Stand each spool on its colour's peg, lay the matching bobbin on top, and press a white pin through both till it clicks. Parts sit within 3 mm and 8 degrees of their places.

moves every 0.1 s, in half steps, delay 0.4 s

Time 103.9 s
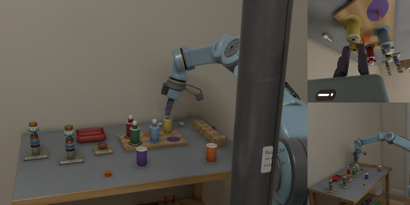C516 R514600562475597500500501400019e560538489

R500522500
R501514501500500500510
R501506501500500500507
R500502500
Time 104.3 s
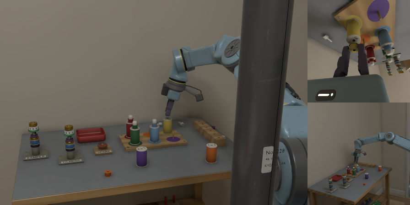C516 R514601562475597501500501400019e560538489

hold
hold
hold
R501486499
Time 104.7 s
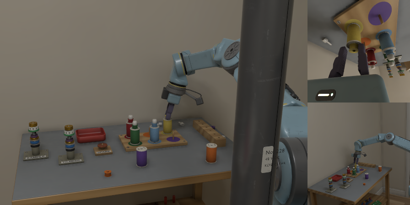C516 R514604563475597500500500400026e560540490

R503474497
R513474494500504503500
R526484493500508506496
R544494492501512510500
R560502489501518513500
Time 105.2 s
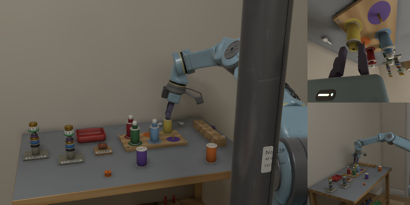C516 R514602562475597500500500400026e560539490

R577510487501522516500
R590514483502526517500e610480475
R597520482503528519500
R597524482506528519500
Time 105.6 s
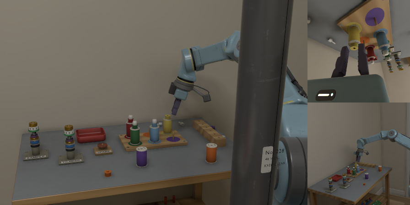C516 R521599561470595503493501400022e567534488

R591530484505528517500
R590532486505526517500
R578532488505522514500
R561526490505518509500
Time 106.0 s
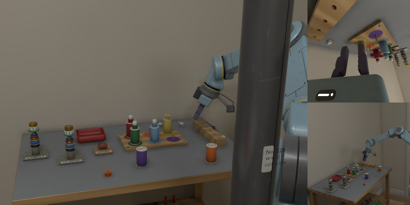C516 R541603557459591512473501404022e590529483

R540524493503512506500
R526524496501508504500
R510516499
hold
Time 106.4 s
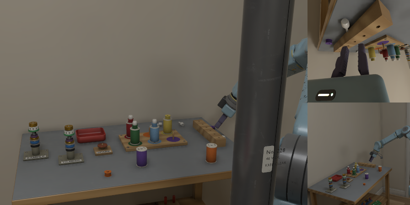C516 R558609554452585523457500410022e609530476

R500500500
hold
R500502500
R500514500
